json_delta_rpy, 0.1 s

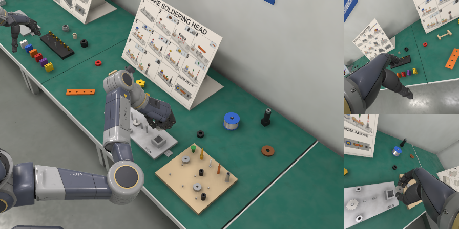R 602 -196 107, -1 0 -100, 76 -65 -1, 20, tips 15 29 124, 24 63 126, 7 64 125, -10 42 56, -22 42 51. L 477 397 193, 0 0 -100, -97 -26 0, 96, tips 15 12 123, 21 -106 124, 4 -106 125, -13 -107 122, -28 -104 102. Base. Camera 52 -835 1097, 46 48 -74, 72 -69 0

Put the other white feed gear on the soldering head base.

{"right": {"position": {"x": -0.2, "y": 23.3, "z": -6.1}, "rotation": {"roll": -0.2, "pitch": -0.1, "yaw": 1.3}, "grip": 0.05}, "left": {"position": {"x": -0.1, "y": 0.4, "z": -0.1}}}
